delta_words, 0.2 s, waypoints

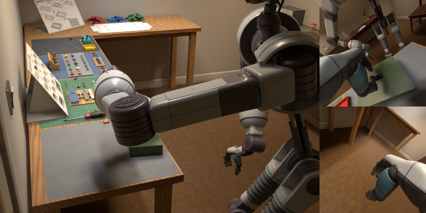R 427 1161 1557, 0 100 1, -42 -1 91, 60, tips 21 18 153, 30 98 155, 6 98 154. L -49 742 1277, 3 100 4, -97 4 -23, 7, tips 24 -38 133, 26 -78 135, 9 -54 93. Base. Camera 1676, 1 45 89, 100 -2 0

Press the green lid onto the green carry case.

R right 0 open 1t501500500i500500500m500500500 L right 32 up 43 near 8 tipnear 1 close 1t500500500i500501500m500500500 B500500500
